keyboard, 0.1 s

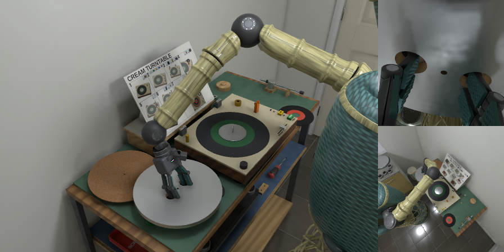R -47 950 890, 36 90 -25, 59 0 81, 65. Base. Camera 1042, -1 60 80, 100 1 0

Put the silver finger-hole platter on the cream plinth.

> d1 x40
